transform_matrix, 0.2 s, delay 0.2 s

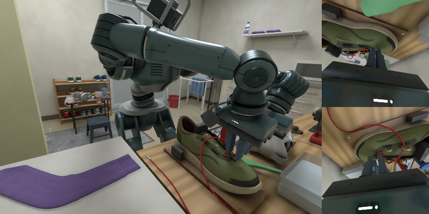R 564 -107 913, -12 26 -96, -99 2 13, 16. L 562 -58 904, -12 -57 -82, 99 -1 -14, 5. Base. Camera 722 -453 1129, -77 55 -31, 57 82 5
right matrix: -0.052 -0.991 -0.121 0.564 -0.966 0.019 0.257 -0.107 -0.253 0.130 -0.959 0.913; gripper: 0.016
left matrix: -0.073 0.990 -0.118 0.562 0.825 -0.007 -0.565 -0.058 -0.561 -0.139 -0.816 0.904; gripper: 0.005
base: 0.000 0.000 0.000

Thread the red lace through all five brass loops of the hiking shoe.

right matrix: -0.072 -0.992 -0.108 0.566 -0.911 0.021 0.411 -0.079 -0.405 0.128 -0.905 0.924
left matrix: -0.054 0.990 -0.130 0.565 0.908 -0.005 -0.419 -0.042 -0.415 -0.141 -0.899 0.924; gripper: 0.000
